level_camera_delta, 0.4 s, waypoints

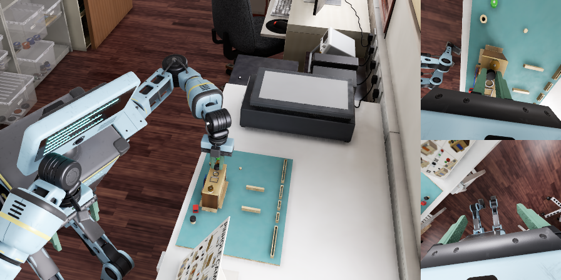R -326 924 732, 0 100 0, -62 0 -79, 110. L 40 1145 1210, 0 100 0, 97 0 -23, 20. Base. Camera 1257, 1 65 76, 100 -1 0

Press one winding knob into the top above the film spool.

R500500500 L500508500500500501480 B500500500
